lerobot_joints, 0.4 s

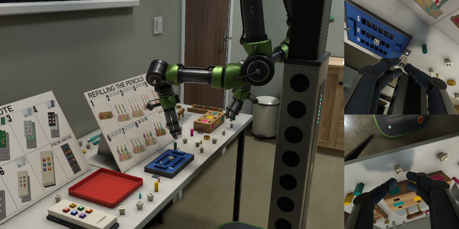R joints -59 -38 112 -26 -97 -15, 204 -160 52, 32 13 -94, 9 98 17, 18, tips 0 -18 146, 12 17 146, -12 17 147. L joints 14 -18 108 31 -99 108, 282 234 95, -34 8 -94, 35 -91 -20, 4, tips 0 13 146, 12 -12 147, -12 -5 146. Torso joints 762. Base. Camera -329 1426 604, 44 -84 -31, -88 -47 1
{"right_j1.pos": -59.4, "right_j2.pos": -38.0, "right_j3.pos": 111.9, "right_j4.pos": -25.5, "right_j5.pos": -96.7, "right_j6.pos": -15.5, "right_grip.pos": 14, "right_thumb_x.pos": 0.0, "right_thumb_y.pos": -17.7, "right_thumb_z.pos": 145.6, "right_index_x.pos": 11.5, "right_index_y.pos": 17.2, "right_index_z.pos": 146.4, "right_middle_x.pos": -11.5, "right_middle_y.pos": 16.8, "right_middle_z.pos": 146.8, "left_j1.pos": 13.7, "left_j2.pos": -18.3, "left_j3.pos": 108.3, "left_j4.pos": 30.9, "left_j5.pos": -99.1, "left_j6.pos": 107.5, "left_grip.pos": 3, "left_thumb_x.pos": 0.0, "left_thumb_y.pos": 12.8, "left_thumb_z.pos": 145.5, "left_index_x.pos": 11.5, "left_index_y.pos": -11.8, "left_index_z.pos": 147.3, "left_middle_x.pos": -11.5, "left_middle_y.pos": -4.6, "left_middle_z.pos": 145.7, "t1.pos": 762.3, "forward.pos": 0.0, "left.pos": 0.0, "turn_left.pos": 0.0}

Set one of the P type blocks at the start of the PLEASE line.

{"right_j1.pos": -59.4, "right_j2.pos": -38.0, "right_j3.pos": 111.9, "right_j4.pos": -25.5, "right_j5.pos": -96.6, "right_j6.pos": -15.5, "right_grip.pos": 14, "right_thumb_x.pos": 0.0, "right_thumb_y.pos": -17.9, "right_thumb_z.pos": 145.7, "right_index_x.pos": 11.5, "right_index_y.pos": 17.5, "right_index_z.pos": 146.5, "right_middle_x.pos": -11.5, "right_middle_y.pos": 17.5, "right_middle_z.pos": 146.5, "left_j1.pos": 34.8, "left_j2.pos": -10.5, "left_j3.pos": 98.6, "left_j4.pos": 25.6, "left_j5.pos": -105.6, "left_j6.pos": 89.7, "left_grip.pos": 0, "left_thumb_x.pos": 0.0, "left_thumb_y.pos": 9.4, "left_thumb_z.pos": 144.5, "left_index_x.pos": 11.5, "left_index_y.pos": -6.1, "left_index_z.pos": 145.0, "left_middle_x.pos": -11.5, "left_middle_y.pos": -5.4, "left_middle_z.pos": 145.6, "t1.pos": 762.3, "forward.pos": -0.2, "left.pos": 0.0, "turn_left.pos": 0.0}
